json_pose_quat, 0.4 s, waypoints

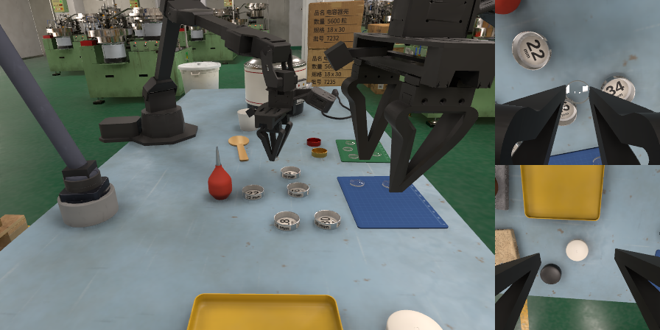R 416 -316 219, -6 -1 -100, 0 100 -1, 66. L 368 76 72, -2 -1 -100, 42 91 -1, 21. Camera 289 -582 340, 3 91 -40, 100 -5 -4
{"right": {"position": [0.416, -0.316, 0.219], "rotation": [0.029, 0.000, -1.000, 0.003], "gripper": 0.066}, "left": {"position": [0.368, 0.076, 0.072], "rotation": [0.007, -0.213, -0.977, 0.005], "gripper": 0.021}}

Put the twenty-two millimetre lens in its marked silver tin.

{"right": {"rotation": [0.029, 0.000, -1.000, 0.004]}, "left": {"position": [0.322, 0.035, 0.057], "rotation": [0.024, -0.276, -0.961, -0.003], "gripper": 0.011}}
